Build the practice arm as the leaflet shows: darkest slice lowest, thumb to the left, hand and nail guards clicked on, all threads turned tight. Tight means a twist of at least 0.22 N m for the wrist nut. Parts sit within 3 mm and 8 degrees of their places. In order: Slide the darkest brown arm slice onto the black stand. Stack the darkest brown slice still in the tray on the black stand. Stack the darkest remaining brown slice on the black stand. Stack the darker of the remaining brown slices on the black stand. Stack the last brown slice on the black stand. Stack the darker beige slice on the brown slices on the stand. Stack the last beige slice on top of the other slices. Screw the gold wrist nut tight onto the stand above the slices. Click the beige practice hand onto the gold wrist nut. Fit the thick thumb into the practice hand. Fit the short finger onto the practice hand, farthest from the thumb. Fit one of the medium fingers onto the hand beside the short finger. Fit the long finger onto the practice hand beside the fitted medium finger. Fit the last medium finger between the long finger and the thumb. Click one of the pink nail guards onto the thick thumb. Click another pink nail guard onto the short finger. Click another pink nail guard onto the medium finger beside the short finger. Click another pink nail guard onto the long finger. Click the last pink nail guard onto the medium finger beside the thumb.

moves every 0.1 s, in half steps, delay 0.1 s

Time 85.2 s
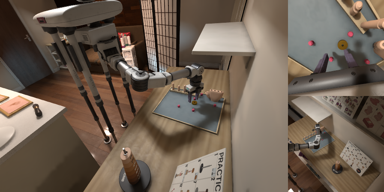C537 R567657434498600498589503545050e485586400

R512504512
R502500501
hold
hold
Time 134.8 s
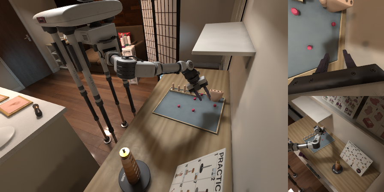C537 R578638414547583471584448486044e472562391

R534506529479468508500
R534504529479468508500
R530502527480470507500
R520502517486482503500
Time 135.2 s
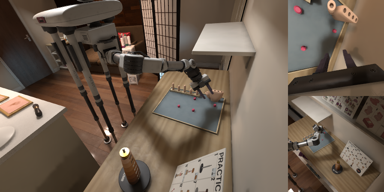C537 R585639420550581469587452515044e481560396

R508500507495492501500
hold
hold
R513502513491488504500
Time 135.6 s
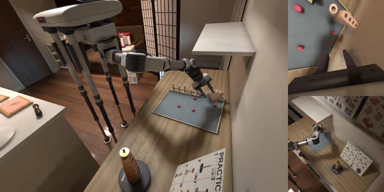C537 R587639421551580469586454522044e483559398

R528504524481474508500
R535504530476468509500
R534502529476470509500
R534502529476470509500
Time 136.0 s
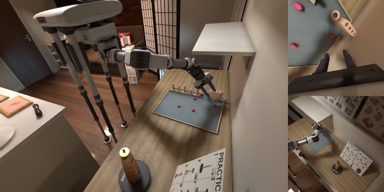C537 R592639426552579467582463542044e488558402

R533502531476468509500
R534502529476468509500
R534500529476470509500
R534500529476470509500
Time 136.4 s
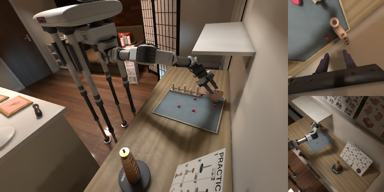C537 R599640432555576466572477565044e496556409

R535500531476470509500
R534500529474470508500
R532498528476472509500
R519498519485482505500
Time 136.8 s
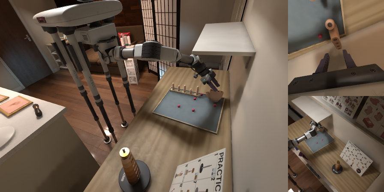C537 R607640438558574465557495582044e503555417

R508500507495494501500
hold
hold
R498518503
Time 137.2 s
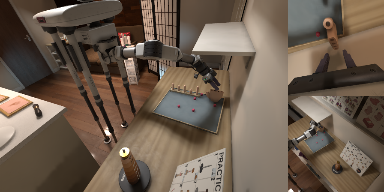C537 R608640440558573464552500585044e505555420

R495536504
R496546502
R500544500
R500540500
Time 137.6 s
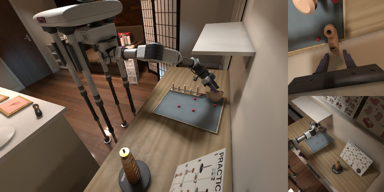C537 R608647440558573464552500585044e506559420

R500534500
R499522502
R500508500
hold
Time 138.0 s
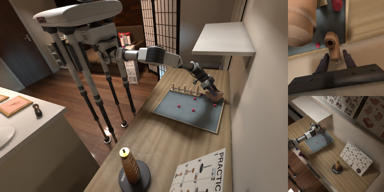C537 R608653440558573464552500585044e507563421

R500500500499500502460
R500500500499500502460
R500500500500500500460
R500500500500500500461
hold
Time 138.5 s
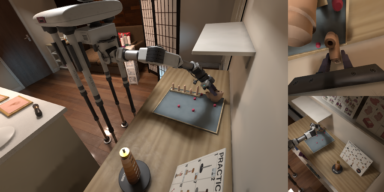C537 R608653440558573464553500585028e507563421

hold
hold
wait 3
R500474500
R496448502502500501500
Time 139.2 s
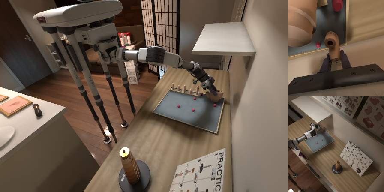C537 R608653440558573464552501585027e507563421

R476432509503506502500
R450434517505514503500
R424442506507518504500
R405450487507520504500
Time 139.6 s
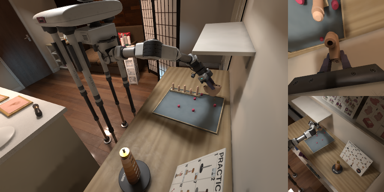C537 R601639443554575463557499582028e504554419

R395458472507522504500e442452453
R394462467506522506500e434478442
R393466461506522506500e430484442
R392466459506522506500e424490440
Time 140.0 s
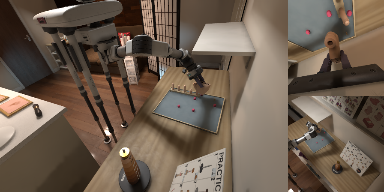C537 R580631437546579459569497572028e492545409

R393466457504522505500e422494444
R394468455504522505500e417506443
R395470453502522504500e414508449
R394472451502524504500e411494458
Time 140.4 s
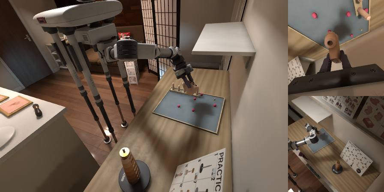C537 R557623429537582456579497561028e476544397

R395472449502524504500e408484466
R396472447502524504500e403506463
R396472444501522503500e397508469
R396472444501522503500e395492481
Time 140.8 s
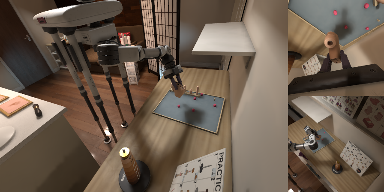C537 R536617418528583452588497547028e457544389

R397470443501524503500e393480492
R399472442501524503500e390484497
R400474438498524503500e385512494
R401472436498522503500e387522502
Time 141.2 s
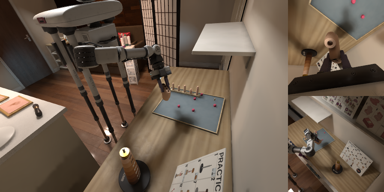C537 R515611406519584449594499533027e434541386

R404472435498522503500
R405472434496524502500
R407472430496524502500
R409472427496522502500
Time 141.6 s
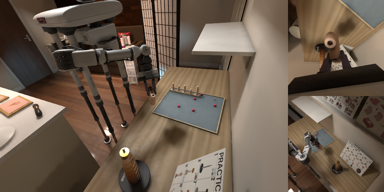C537 R494606393509583445599501517027e410543389

R410472425495522501500
R412472424495522501500e411502544
R420472419495522501500
R423472414493522500500
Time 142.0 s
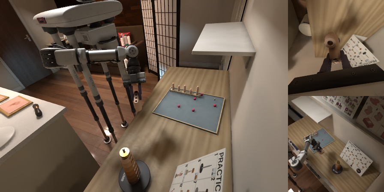C537 R476600377499581442600502501027e389541398

R428472410493522500500
R434472407493522500500
R447474401493520500500
R458474395490520501500
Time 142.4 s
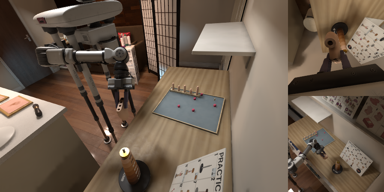C537 R461594357489579439599502485027e379541406

R474474391488520500500e521500485
R491474390488520500500e536504470
R516480391493514500500
R535484395496506500500
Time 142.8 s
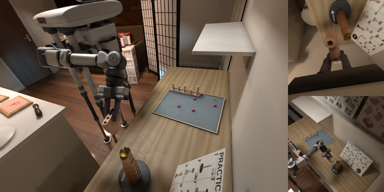C537 R456589335480574436596501471027e382541403

R547486414497502501500
R545490436
R532494466
hold
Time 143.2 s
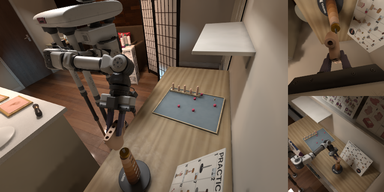C537 R464587318478574436595501469027e395542395

hold
hold
hold
hold
hold
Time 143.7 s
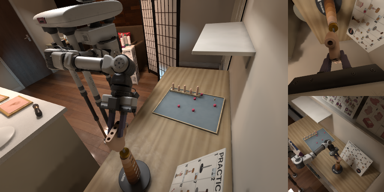C537 R465587318479573436595501469027e396542394

R502500501
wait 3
R505512499501500498500
R510526499
R509530501
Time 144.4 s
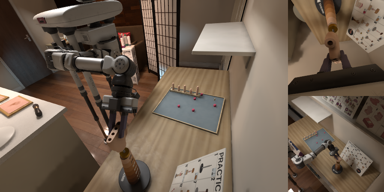C537 R466589317479574436595500469027e397542394

R504528500500498500500
R500528500
R500530500
R500522500
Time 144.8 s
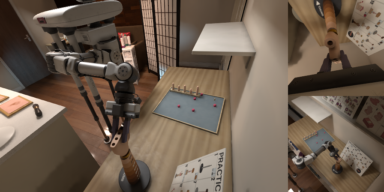C537 R467595317480574436595500470027e397545393

hold
hold
R501506498
R499512497
R499516495
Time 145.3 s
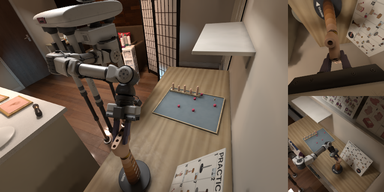C537 R467597317480574436595500470027e397546393

R499520495
R499522495
hold
R499516497
R501510498e496508500
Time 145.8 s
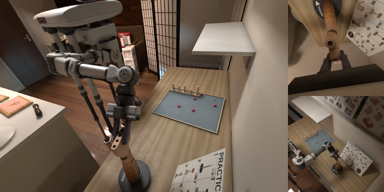C537 R467597317480573435595500470027e397546392

R500504500e496508500
R501498503
R501496503
hold
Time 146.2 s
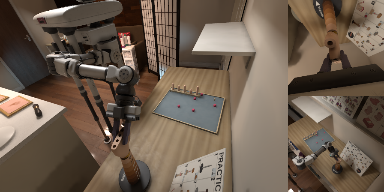C537 R467597317480574435595500470027e397547392

hold
R500504500
R501510498
R499512497
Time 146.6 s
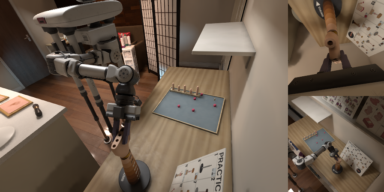C537 R467597317480574436595500470027e397547392

R499516495
R499522495
R500526493
R500528493
